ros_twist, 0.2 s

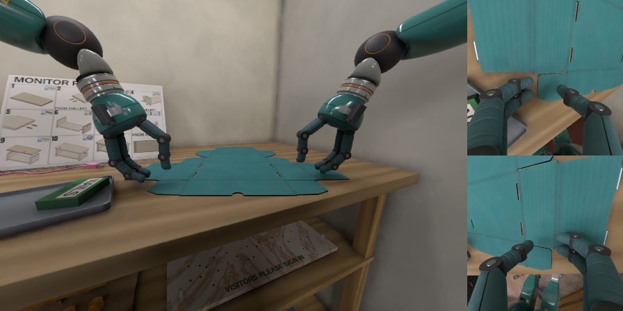R 527 -203 41, 8 40 -91, -1 -92 -40, 36, tips 0 -27 146, 12 26 146, -12 26 146. L 501 147 38, 6 -40 -91, -6 -92 40, 36, tips 0 27 146, 12 -26 146, -12 -26 147. Base. Head -3 13. Camera 188 -5 134, 97 -5 -23, -5 -100 0

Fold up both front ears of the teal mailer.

right_twist: {linear: {x: -0.179, y: -0.013, z: -0.012}, angular: {x: 0.34, y: 0.20, z: 0.01}}
right_gripper: {position: 0.036}
right_thumb: {thumb_x: 0.000, thumb_y: 0.000, thumb_z: 0.000}
right_index: {index_x: 0.000, index_y: 0.000, index_z: 0.000}
right_middle: {middle_x: 0.000, middle_y: 0.000, middle_z: 0.000}
left_twist: {linear: {x: -0.029, y: 0.015, z: -0.008}, angular: {x: -0.36, y: 0.23, z: -0.07}}
left_gripper: {position: 0.036}
left_thumb: {thumb_x: 0.000, thumb_y: 0.000, thumb_z: 0.000}
left_index: {index_x: 0.000, index_y: 0.000, index_z: 0.000}
left_middle: {middle_x: 0.000, middle_y: 0.000, middle_z: 0.000}
cmd_vel: {linear: {x: 0.000, y: 0.000}, angular: {z: 0.00}}
head: {pan: 0.00, tilt: 0.00}
